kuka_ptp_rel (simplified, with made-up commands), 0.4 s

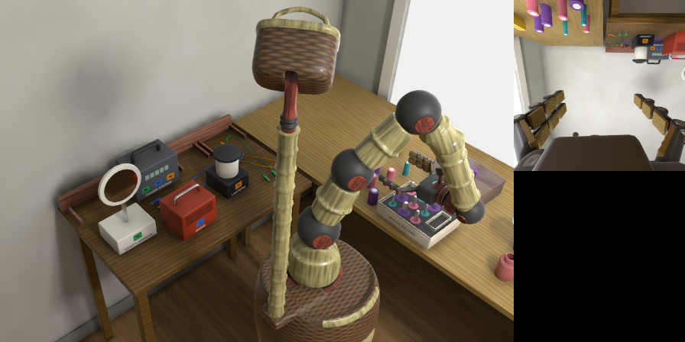R joints 121 19 9 125 57 101 18, 78 -359 1051, 100 6 -7, -7 100 -7, 132. Torso joints 99. Base. Camera -783 827 2221, 61 -45 -65, -58 -81 2

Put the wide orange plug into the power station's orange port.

PTP_REL {A1 -1.43, A2 -2.20, A3 0.49, A4 1.18, A5 0.16, A6 -3.73, A7 -6.52}
GRIP(92.0)
